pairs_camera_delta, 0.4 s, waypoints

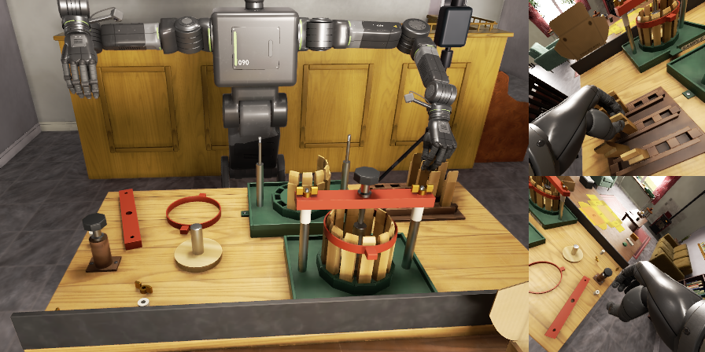R -437 -219 1052, 0 89 46, 32 44 -84, 30, tips 15 24 124, 21 69 125, 4 69 125, -12 70 122, -28 72 109. L 486 -33 1240, -21 87 44, -7 -46 88, 4, tips 15 -37 124, 24 -55 126, 6 -56 125, -10 -40 62, -21 -39 56. Base. Camera 674, 0 -89 -46

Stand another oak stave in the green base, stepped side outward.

R: position x=+0 y=+0 z=+0 grip=+1 thumb thumb_x=+0 thumb_y=+0 thumb_z=+0 index index_x=+0 index_y=-1 index_z=+0 little little_x=+0 little_y=+0 little_z=+0 | L: position x=-33 y=-44 z=-23 rotation rx=-0.2 ry=+2.4 rz=+1.3 grip=-4 thumb thumb_x=+2 thumb_y=-14 thumb_z=-5 index index_x=-2 index_y=+10 index_z=-3 middle middle_x=+0 middle_y=+8 middle_z=-2 ring ring_x=+0 ring_y=-1 ring_z=-4 little little_x=+0 little_y=-1 little_z=-3 | base forward=+0 left=+0 turn_left=+0.0
